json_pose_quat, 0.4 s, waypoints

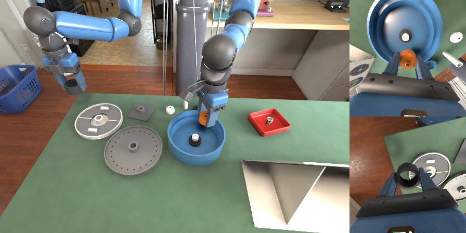R 405 -442 119, 0 0 -100, 0 100 0, 58. L 525 43 106, -1 1 -100, -92 -40 0, 43. Base. Camera 915 -42 524, -68 -3 -73, -5 100 1
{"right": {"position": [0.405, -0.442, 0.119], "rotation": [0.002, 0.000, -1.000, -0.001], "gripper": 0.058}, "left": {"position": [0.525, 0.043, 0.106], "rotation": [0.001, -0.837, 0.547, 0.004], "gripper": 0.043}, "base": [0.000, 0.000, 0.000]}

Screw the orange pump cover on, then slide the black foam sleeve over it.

{"right": {"rotation": [0.000, 0.000, -1.000, 0.000], "gripper": 0.050}, "left": {"position": [0.553, 0.014, 0.085], "rotation": [-0.003, -0.953, 0.302, 0.000], "gripper": 0.033}}
